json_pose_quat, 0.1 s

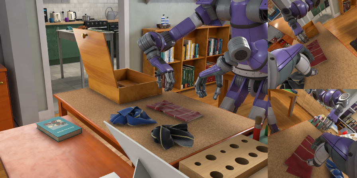R 489 -70 881, 0 0 -100, -17 98 0, 40, tips 15 19 124, 21 74 125, 4 74 125, -13 75 122. L 456 161 899, 0 0 -100, -18 98 0, 31, tips 15 -24 125, 21 -70 125, 4 -70 125, -13 -70 122. Base. Camera 1264 825 1239, -53 -79 -30, -83 56 -1
{"right": {"position": [0.489, -0.070, 0.881], "rotation": [0.002, -0.088, 0.996, 0.001], "gripper": 0.040, "thumb": [0.015, 0.019, 0.124], "index": [0.021, 0.074, 0.125], "middle": [0.004, 0.074, 0.125], "ring": [-0.013, 0.075, 0.122]}, "left": {"position": [0.456, 0.161, 0.899], "rotation": [0.001, 0.091, -0.996, 0.002], "gripper": 0.031, "thumb": [0.015, -0.024, 0.125], "index": [0.021, -0.070, 0.125], "middle": [0.004, -0.070, 0.125], "ring": [-0.013, -0.070, 0.122]}, "base": [0.000, 0.000, 0.000]}

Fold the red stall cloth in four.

{"right": {"position": [0.488, -0.071, 0.881], "rotation": [0.001, -0.070, 0.998, -0.004], "gripper": 0.045, "thumb": [0.015, 0.016, 0.124], "index": [0.021, 0.077, 0.125], "middle": [0.004, 0.077, 0.125], "ring": [-0.013, 0.078, 0.122]}, "left": {"position": [0.456, 0.162, 0.899], "gripper": 0.032, "index": [0.021, -0.070, 0.126], "middle": [0.004, -0.070, 0.126]}}
